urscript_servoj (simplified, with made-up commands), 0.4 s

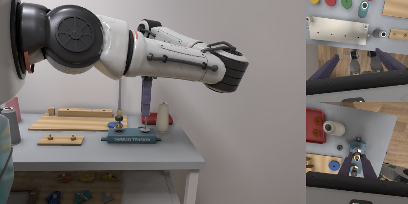R joints -15 82 30 111 -92 107 -57, 337 -481 104, 0 1 -100, -96 27 0, 32. L joints 112 24 -86 106 -67 97 -96, 369 53 208, 0 0 -100, 0 -100 0, 128. Torso joints 290. Base. Camera -343 -218 316, 89 -38 -24, -38 -92 6
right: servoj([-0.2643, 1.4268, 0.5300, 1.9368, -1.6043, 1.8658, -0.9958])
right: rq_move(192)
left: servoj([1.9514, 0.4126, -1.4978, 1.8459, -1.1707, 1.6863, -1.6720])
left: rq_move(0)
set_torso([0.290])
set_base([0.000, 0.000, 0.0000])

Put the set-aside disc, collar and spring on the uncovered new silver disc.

right: servoj([-0.2699, 1.4094, 0.5356, 1.9348, -1.6265, 1.8743, -1.0097])
right: rq_move(204)
